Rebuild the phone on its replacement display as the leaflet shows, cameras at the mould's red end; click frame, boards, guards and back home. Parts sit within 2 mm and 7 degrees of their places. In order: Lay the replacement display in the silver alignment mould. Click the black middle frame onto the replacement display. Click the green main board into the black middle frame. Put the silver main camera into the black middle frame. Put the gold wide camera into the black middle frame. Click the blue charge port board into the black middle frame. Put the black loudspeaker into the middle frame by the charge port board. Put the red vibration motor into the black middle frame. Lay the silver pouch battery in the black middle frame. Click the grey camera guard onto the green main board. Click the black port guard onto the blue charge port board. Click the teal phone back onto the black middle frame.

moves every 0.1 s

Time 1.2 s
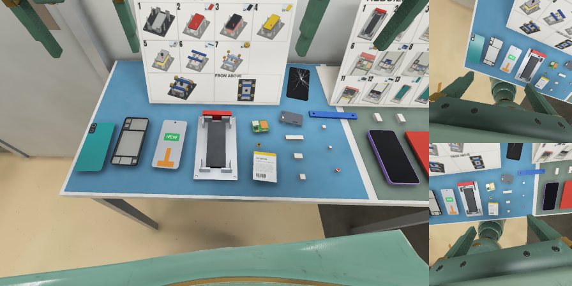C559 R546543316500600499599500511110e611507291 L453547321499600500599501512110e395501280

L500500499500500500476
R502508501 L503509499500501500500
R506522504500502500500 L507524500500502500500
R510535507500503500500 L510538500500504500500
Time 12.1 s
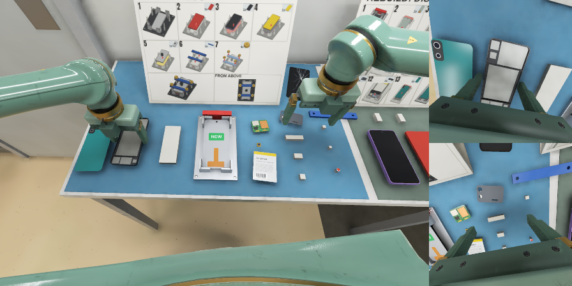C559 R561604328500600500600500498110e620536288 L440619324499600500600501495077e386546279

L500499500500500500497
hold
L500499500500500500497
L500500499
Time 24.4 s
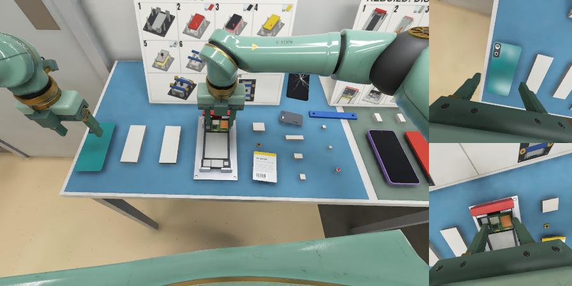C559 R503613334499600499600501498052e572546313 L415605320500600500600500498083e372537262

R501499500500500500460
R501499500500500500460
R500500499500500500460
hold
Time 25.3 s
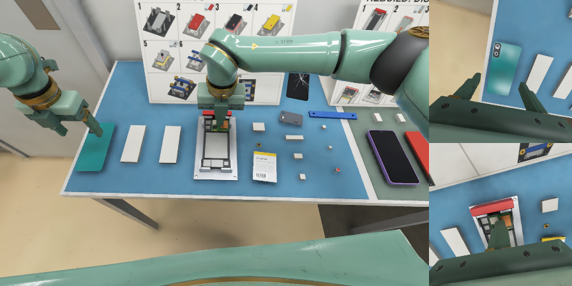C559 R503613334500600499600500498000e572546313 L415605320500600500600500498083e372537262

R500504499
R500507500
R502506502
R503502502
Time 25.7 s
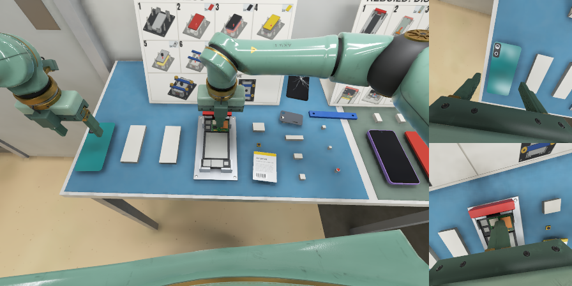C559 R503615334499600499600501498000e572547313 L415605320500600500600500498083e372537262

R503500502
R501500501
R498500500
R495500499
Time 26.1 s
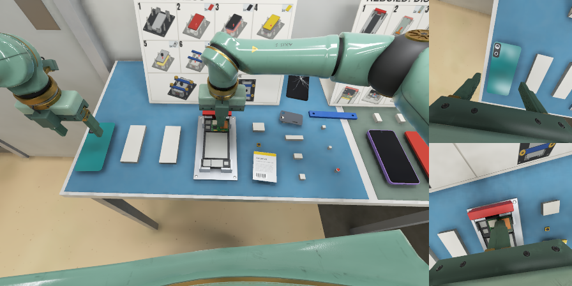C559 R504615335500600499600500498000e572547313 L415605320500600500600500498083e372537262

R496500497
R498500495
R503500495
R505500497
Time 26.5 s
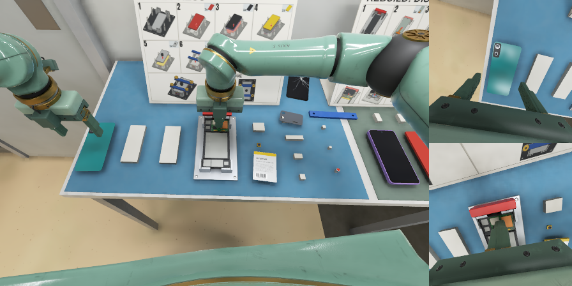C559 R503615333500600499600500498000e572547313 L415605320500600500600500498083e372537262

R503502501
R500503503
R499503503
hold
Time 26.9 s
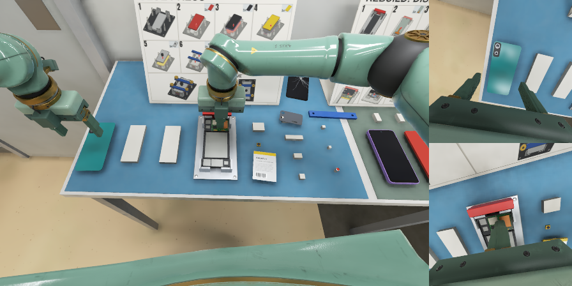C559 R503615334500600498600500498000e572547313 L415605320500600500600500498083e372538263

hold
R499489501 L510488503
R499474500 L519474506
R500461493 L526465507
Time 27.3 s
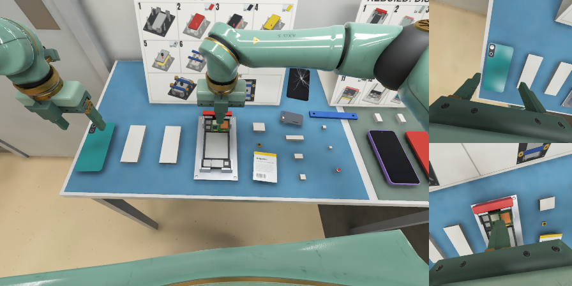C559 R503608333500600499600500498000e573544313 L420598321500600500600500498083e374535265

R500457487e506478502 L528463506
R500455484e506479501 L525467506
R500457484 L520475505
R500463486 L512486503
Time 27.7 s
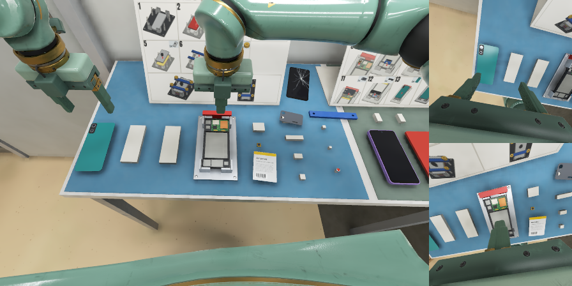C559 R503590327499600499600501498000e575534314 L430585324500600500600500498083e379528272

R500472488
R500484493
hold
L500499500
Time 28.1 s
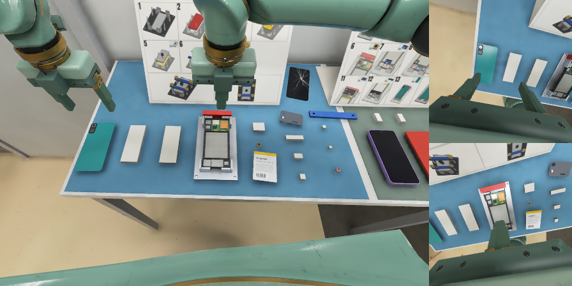C559 R504584324500600499600500498000e576530314 L430585324500600500600500498083e379528273

hold
hold
B499495500
B498485499
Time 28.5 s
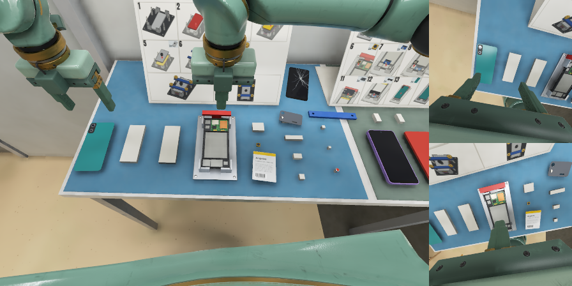C559 R504584324500600499600500498000e576530314 L430585324500600500600500498083e379528273

B497474498
B496465497
B494457496
B493450496
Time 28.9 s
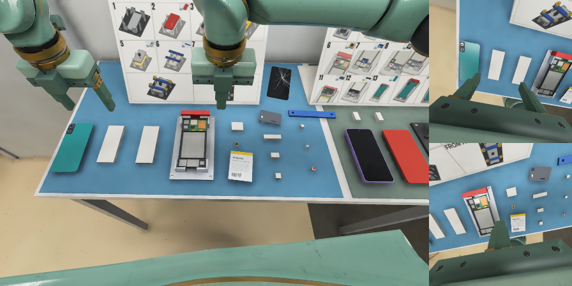C559 R504584324500600499600500498000e573530314 L430585324500600500600500498083e377528273

R501499499 B493446496
B493443496
B493443495
B493445495
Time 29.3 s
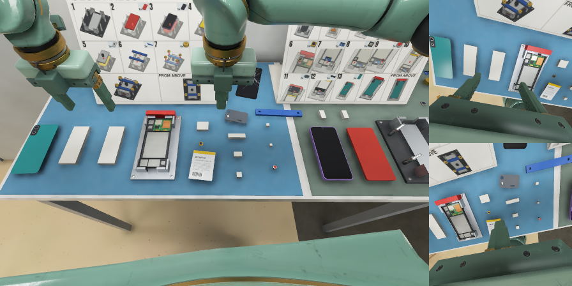C559 R503584324500600499600500498000e572530314 L430585324500600500600500498083e376528272

B493449496
B494455497
L499500499 B495463497
B496472497
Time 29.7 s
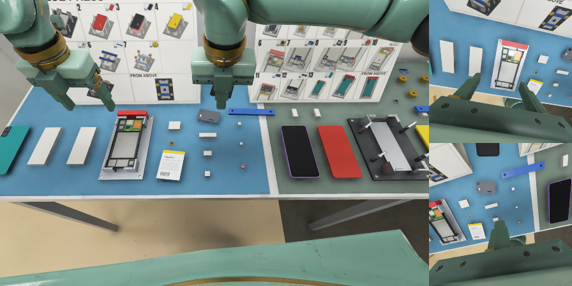C559 R503584324499600499600501498000e573530314 L430585324499600500600501498083e377528273

B498482498
B499492500
B499492500
B499484498
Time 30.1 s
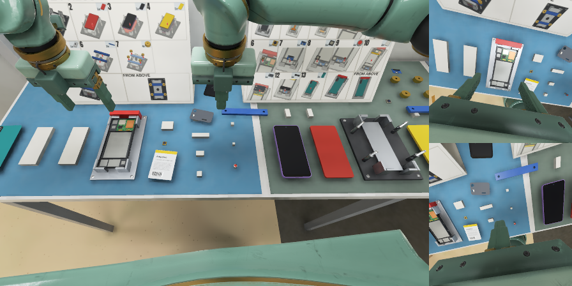C559 R504584324500600499600500498000e576530314 L430585324500600500600500498083e380528273

B498474497
B497464497
B496455496
B495449496
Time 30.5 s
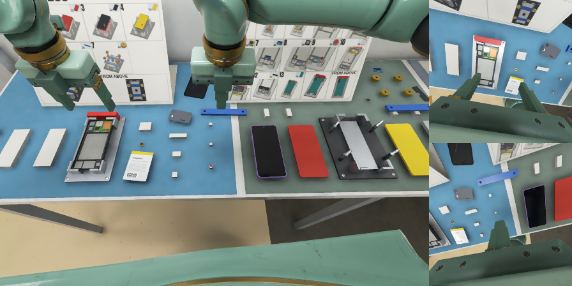C559 R504584325500600499600500498000e573530314 L430585324500600500600500498083e377528273

B495445495
B495443495
B495443495
B495445495
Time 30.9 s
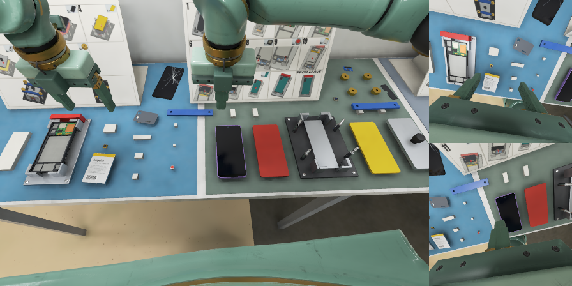C559 R503584324500600499600500498000e572530314 L430585324500600500600500498083e376528272

B495450495
B496457496
B497466497
B498475498
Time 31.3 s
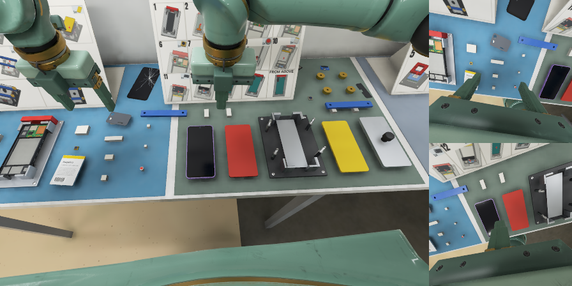C559 R503584324499600499600501498000e574530314 L430585324499600500600501498083e377528273

B499486498
B500493499
B499490499
B499480498
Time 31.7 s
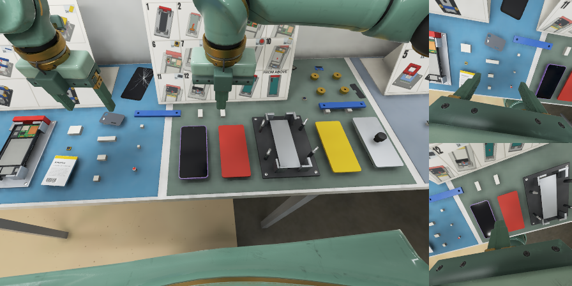C559 R504584324500600499600500498000e576530314 L430585324500600500600500498083e379528273

B499469497
B498459497
B497451496
B497446495
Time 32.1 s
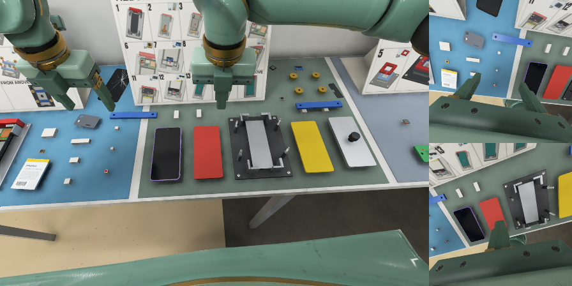C559 R504584325500600499600500498000e573530314 L430585324500600500600500498083e377528272

B497443495
B497441495
B498442495
B498445495
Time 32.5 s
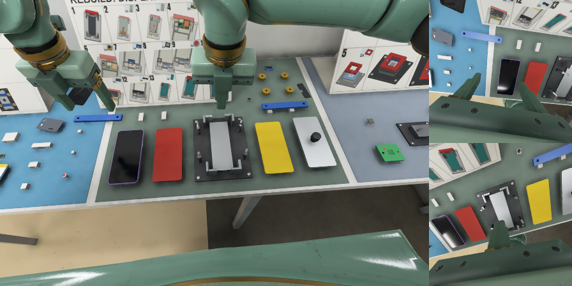C559 R503584325500600499600500498000e572530314 L430585324500600500600500498083e376528272

B498451495
B498459496
B498469497
B499480498
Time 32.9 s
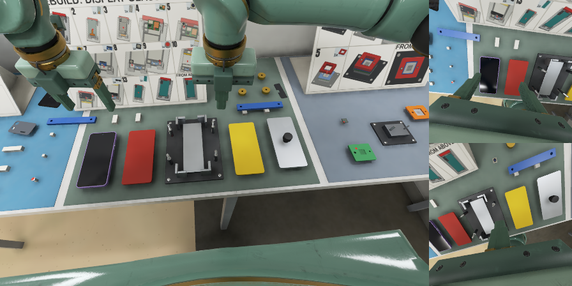C559 R503584324499600499600501498000e574530314 L430585324499600500600501498083e377528273

B500490499
B500492500
B500486499
B500475498
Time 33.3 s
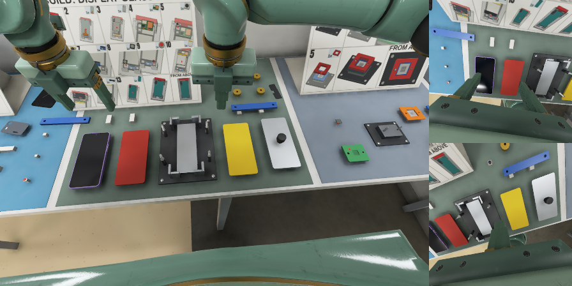C559 R504584324500600499600500498000e575530314 L430585324500600500600500498083e379528273

B499463496
B499454495
B500448495
B500443495
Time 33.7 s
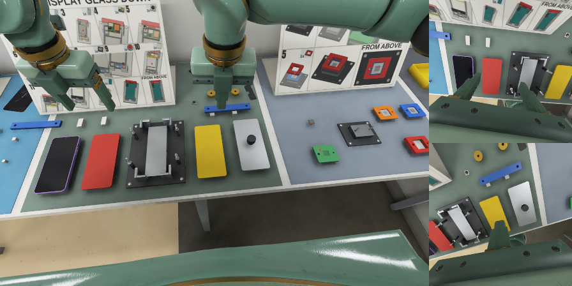C559 R504584325500600499600500498000e573530314 L430585324500600500600500498083e376528272

B499440495
B499440495
B499442495
B500448495
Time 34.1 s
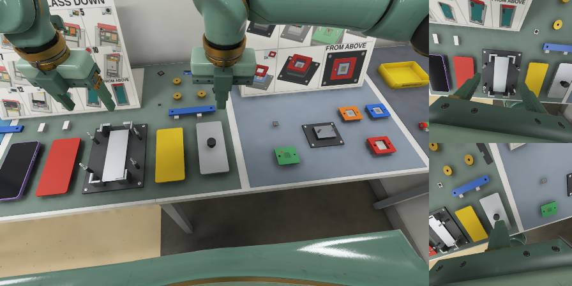C559 R503584325500600499600500498000e572530314 L430585324500600500600500498083e376528272

B500456495
B500464496
B499474498
B499487499
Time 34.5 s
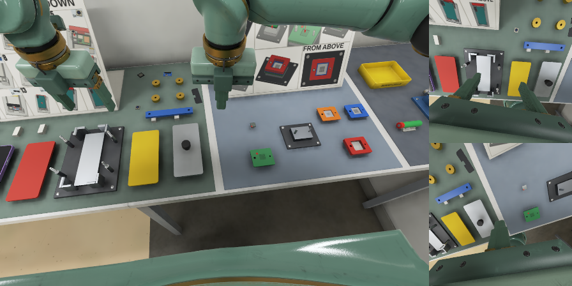C559 R503584324499600499600501498000e574530314 L430585324499600500600501498083e378528273

hold
hold
hold
hold
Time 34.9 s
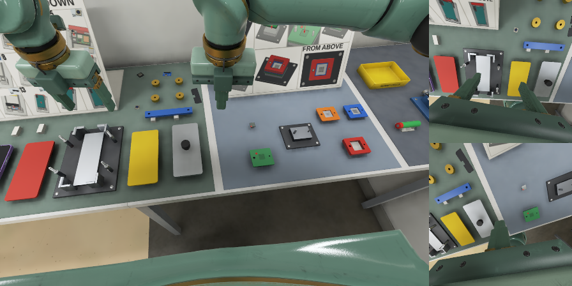C559 R503584324500600499600500498000e576530314 L430585324500600500600500498083e379528273

hold
hold
hold
hold
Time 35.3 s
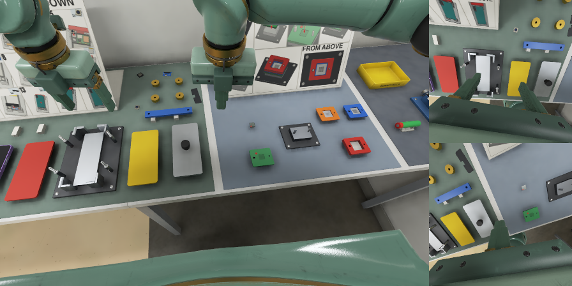C559 R504584324500600499600500498000e576530314 L430585324500600500600500498083e379528273

L501499501500502500460
L503499510500514500460
L505500519500527500460
L506500524500534501482
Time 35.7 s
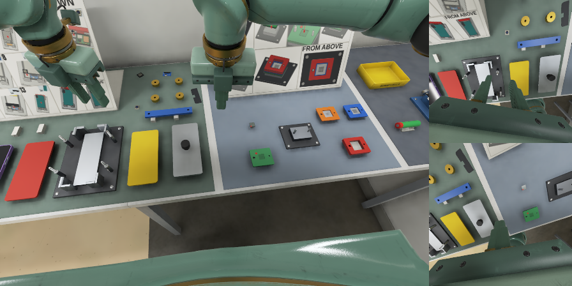C559 R503584324500600499600500498000e576530314 L432585330500600500596500472026e382529276

L506500524501535501500
L506499524501534500500
L506499524500534500500
L506499525501535500500
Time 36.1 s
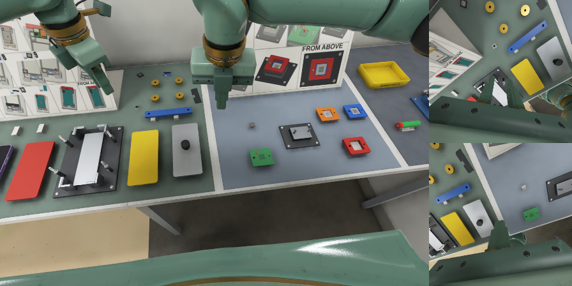C559 R503584324500600499600500498000e576530314 L434585340500600499569500428026e389532283

L506500525501535500500
L506500524501534501500
L506501523501534501500
L505504521501532501500
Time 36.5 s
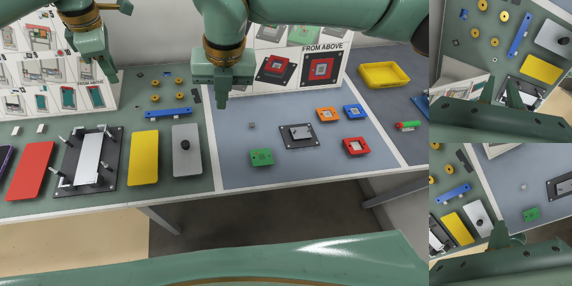C559 R503584324500600499600500498000e576530314 L437585351500600499525500403026e397536289

L504510518501527500500
L502520512501516500500
L501530505
L500534501
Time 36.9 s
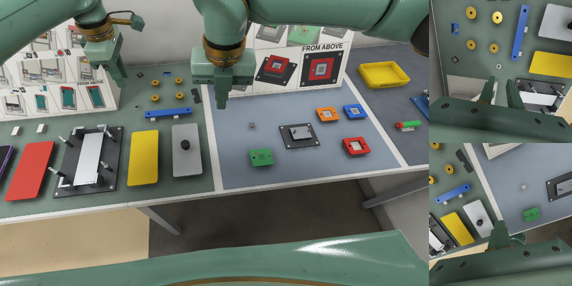C559 R503584324500600499600500498000e576530314 L437595355499600499506499400026e403543292

L500533500
L500531500
L500528499
L501516499
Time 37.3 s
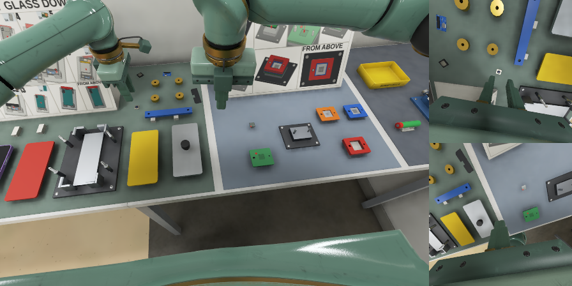C559 R503584324500600499600500498000e576530314 L437608355499600500506500400026e404550291

L501505500
L500500500
hold
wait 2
L500499499
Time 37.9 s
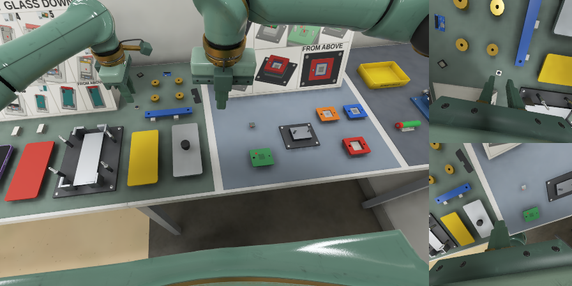C559 R503584324500600499600500498000e576530314 L438608355499600500506500400026e404551291

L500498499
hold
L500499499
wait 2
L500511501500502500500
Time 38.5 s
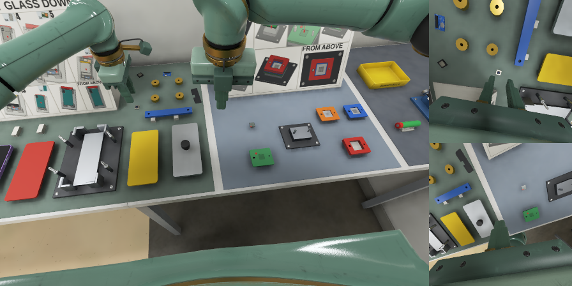C559 R503584324500600499600500498000e576530314 L437608355499600500506500400026e404551291

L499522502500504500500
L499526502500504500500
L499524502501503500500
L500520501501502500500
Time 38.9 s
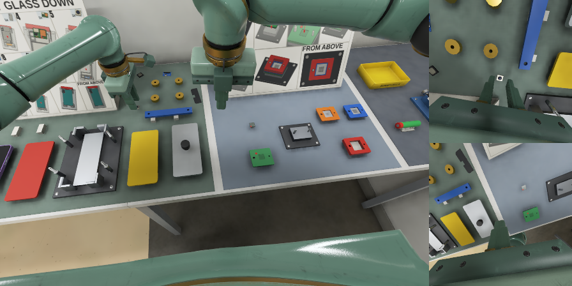C559 R503584324500600499600500498000e576530314 L437618356499600500501500400026e407556290

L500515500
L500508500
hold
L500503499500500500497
